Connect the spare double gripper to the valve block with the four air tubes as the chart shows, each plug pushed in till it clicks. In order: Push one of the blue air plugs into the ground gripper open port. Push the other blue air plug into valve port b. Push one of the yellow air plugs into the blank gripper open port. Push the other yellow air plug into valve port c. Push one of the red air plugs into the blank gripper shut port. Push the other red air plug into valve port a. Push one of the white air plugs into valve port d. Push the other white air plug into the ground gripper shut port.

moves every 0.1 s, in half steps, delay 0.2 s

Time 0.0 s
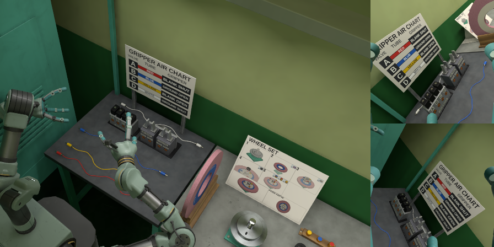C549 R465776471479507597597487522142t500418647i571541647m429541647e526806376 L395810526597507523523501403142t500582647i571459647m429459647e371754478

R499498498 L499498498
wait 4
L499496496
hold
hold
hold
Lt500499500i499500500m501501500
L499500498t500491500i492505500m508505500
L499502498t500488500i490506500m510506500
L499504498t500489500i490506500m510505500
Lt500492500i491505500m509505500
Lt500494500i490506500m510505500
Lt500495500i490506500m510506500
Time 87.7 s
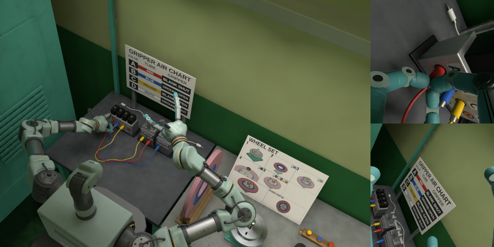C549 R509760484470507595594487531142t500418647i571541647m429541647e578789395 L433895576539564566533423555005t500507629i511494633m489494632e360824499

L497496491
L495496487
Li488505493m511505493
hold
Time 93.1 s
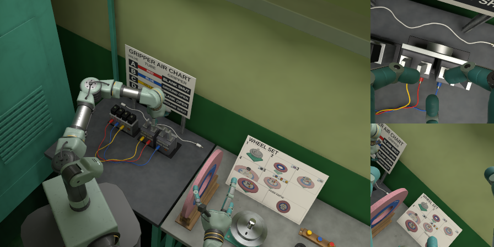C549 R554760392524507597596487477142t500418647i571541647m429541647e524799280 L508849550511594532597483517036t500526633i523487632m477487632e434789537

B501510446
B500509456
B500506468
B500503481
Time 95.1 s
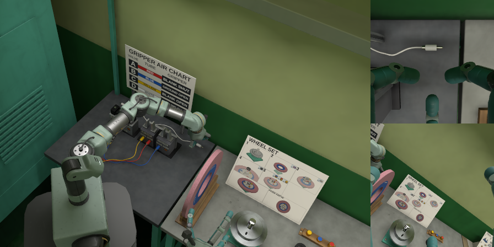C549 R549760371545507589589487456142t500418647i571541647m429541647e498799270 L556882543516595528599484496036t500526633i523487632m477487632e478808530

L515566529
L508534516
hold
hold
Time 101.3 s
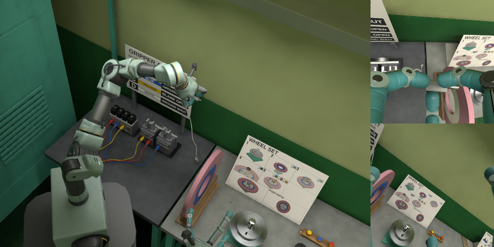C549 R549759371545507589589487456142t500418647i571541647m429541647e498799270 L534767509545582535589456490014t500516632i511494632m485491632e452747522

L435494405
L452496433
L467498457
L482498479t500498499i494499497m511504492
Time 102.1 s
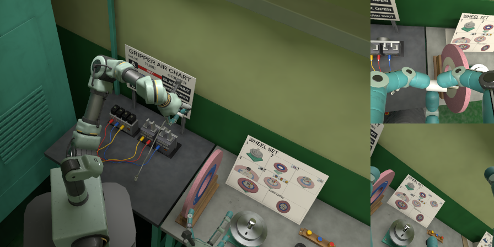C549 R549760371545507589589487456142t500418647i571541647m429541647e499799270 L522767489544583535590457490014t500516632i511494633m485491632e446737515

hold
hold
hold
L497496503
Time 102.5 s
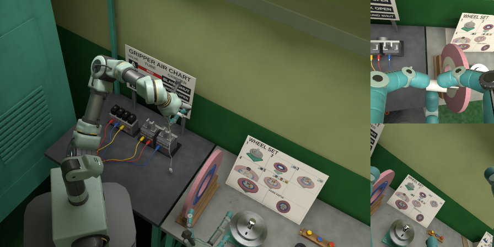C549 R549760371545507589589487456142t500418647i571541647m429541647e499799270 L522767489544583535590457490014t500516632i511494633m485491632e446737515

hold
hold
hold
hold
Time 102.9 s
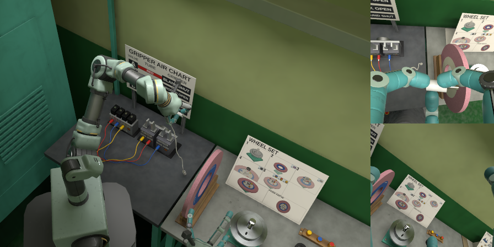C549 R549760371545507589589487456142t500418647i571541647m429541647e499799270 L522767489544583535590457490014t500516632i511494633m485491632e446737515

hold
hold
hold
hold
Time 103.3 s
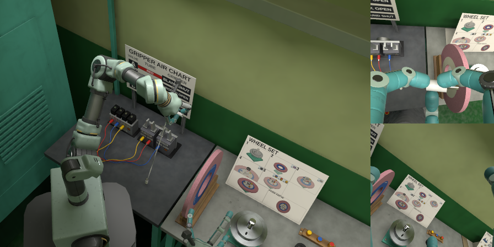C549 R549760371545507589589487456142t500418647i571541647m429541647e499799270 L522767489544583535590457490014t500516632i511494633m485491632e446737515

hold
hold
hold
hold
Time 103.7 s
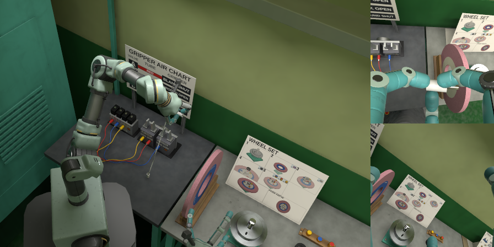C549 R549760371545507589589487456142t500418647i571541647m429541647e499799270 L522767489544583535590457490014t500516632i511494633m485491632e446737515

hold
hold
hold
hold
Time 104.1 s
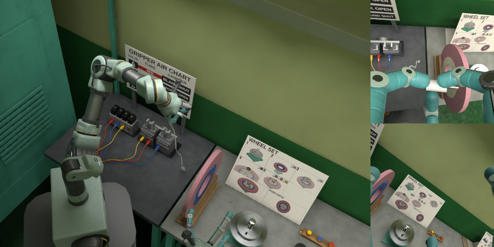C549 R549760371545507589589487456142t500418647i571541647m429541647e499799270 L522767489544583535590457490014t500516632i511494633m485491632e446737515

hold
hold
hold
hold
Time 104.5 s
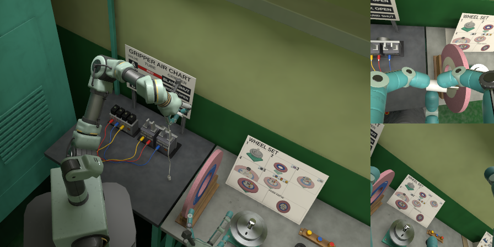C549 R549760371545507589589487456142t500418647i571541647m429541647e499799270 L522767489544583535590457490014t500516632i511494633m485491632e446737515

hold
hold
hold
hold
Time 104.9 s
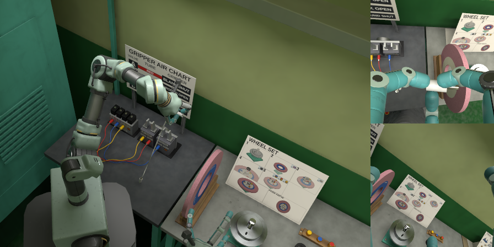C549 R549760371545507589589487456142t500418647i571541647m429541647e499799270 L522767489544583535590457490014t500516632i511494633m485491632e446737515

hold
hold
hold
hold
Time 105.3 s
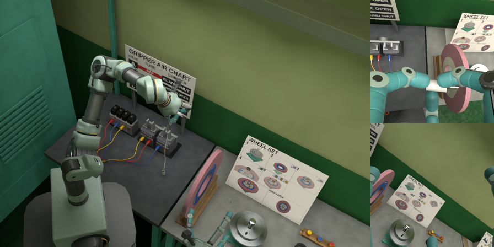C549 R549760371545507589589487456142t500418647i571541647m429541647e499799270 L522767489544583535590457490014t500516632i511494633m485491632e446737515

hold
hold
hold
hold
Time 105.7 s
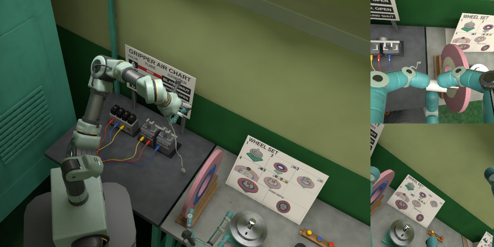C549 R549760371545507589589487456142t500418647i571541647m429541647e499799270 L522767489544583535590457490014t500516632i511494633m485491632e446737515

hold
hold
hold
hold
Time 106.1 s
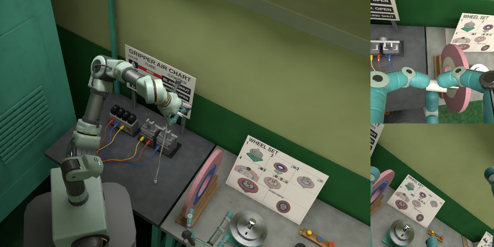C549 R549760371545507589589487456142t500418647i571541647m429541647e499799270 L522767489544583535590457490014t500516632i511494633m485491632e446737515

hold
hold
hold
hold
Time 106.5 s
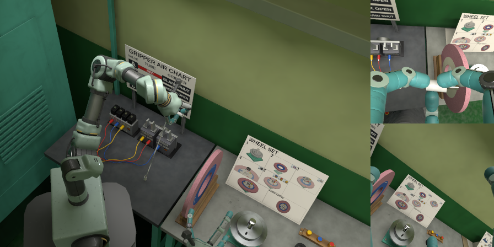C549 R549760371545507589589487456142t500418647i571541647m429541647e499799270 L522767489544583535590457490014t500516632i511494633m485491632e446737515

hold
hold
hold
hold
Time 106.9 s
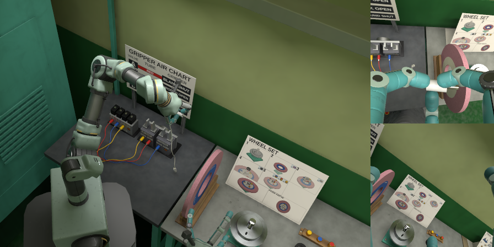C549 R549760371545507589589487456142t500418647i571541647m429541647e499799270 L522767489544583535590457490014t500516632i511494633m485491632e446737515

hold
hold
hold
hold
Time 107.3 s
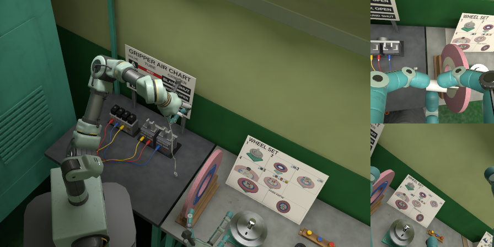C549 R549760371545507589589487456142t500418647i571541647m429541647e499799270 L522767489544583535590457490014t500516632i511494633m485491632e446737515

hold
hold
hold
hold
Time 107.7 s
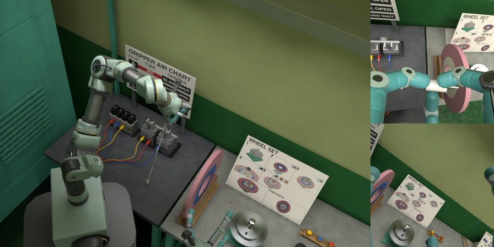C549 R549760371545507589589487456142t500418647i571541647m429541647e499799270 L522767489544583535590457490014t500516632i511494633m485491632e446737515

L497498499
L499498498500502500500 B500500502
L501498497 B500500504
L505498496 B500499505
